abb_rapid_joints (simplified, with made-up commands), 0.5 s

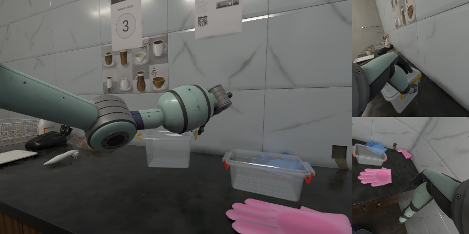R joints 120 9 -94 110 -99 87 -78, 446 76 1151, 0 0 -100, 100 0 0, 96, tips 15 -12 123, 21 106 124, 4 106 125, -13 107 122. L joints 55 38 -23 56 -19 -98 112, 620 657 998, 28 47 -84, 53 -80 -27, 40, tips 16 -22 124, 21 -75 125, 5 -80 124, -12 -93 121. Torso joints 425. Camera 298 60 1117, 38 92 -9, 93 -38 -1
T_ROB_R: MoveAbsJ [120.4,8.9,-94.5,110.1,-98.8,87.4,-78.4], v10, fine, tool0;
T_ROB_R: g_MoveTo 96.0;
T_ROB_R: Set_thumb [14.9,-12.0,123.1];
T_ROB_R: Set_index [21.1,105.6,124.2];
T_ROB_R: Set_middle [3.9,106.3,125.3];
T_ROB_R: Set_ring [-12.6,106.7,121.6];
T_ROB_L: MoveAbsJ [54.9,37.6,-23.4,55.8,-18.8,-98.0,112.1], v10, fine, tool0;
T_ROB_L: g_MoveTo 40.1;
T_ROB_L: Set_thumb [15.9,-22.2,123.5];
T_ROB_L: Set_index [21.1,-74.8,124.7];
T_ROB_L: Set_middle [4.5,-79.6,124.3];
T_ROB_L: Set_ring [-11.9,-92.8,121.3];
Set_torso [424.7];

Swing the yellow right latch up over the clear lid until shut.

T_ROB_R: MoveAbsJ [120.2,8.8,-94.6,109.8,-98.9,87.3,-78.6], v10, fine, tool0;
T_ROB_L: MoveAbsJ [54.3,38.1,-22.6,56.5,-17.0,-97.2,113.4], v10, fine, tool0;
T_ROB_L: g_MoveTo 51.1;
T_ROB_L: Set_thumb [15.1,-13.6,124.4];
T_ROB_L: Set_index [21.1,-79.3,125.6];
T_ROB_L: Set_middle [3.5,-79.9,125.4];
T_ROB_L: Set_ring [-13.0,-71.1,120.3];
